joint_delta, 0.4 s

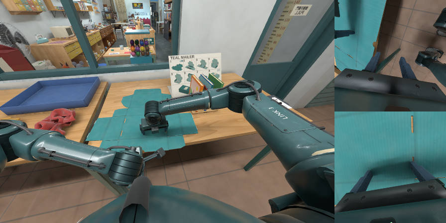R joints 85 17 -105 92 66 -71 81, 501 -26 17, 30 0 -95, 1 -100 0, 106. L joints 79 23 -104 134 47 -94 25, 321 52 41, 41 0 -91, -91 -2 -41, 53. Torso joints 336. Base. Head -11 41. Camera 111 -16 492, 74 -15 -66, -20 -98 0

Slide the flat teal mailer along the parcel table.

R499569487579485509504501 L501500501499502501498500 B500500500 E500500
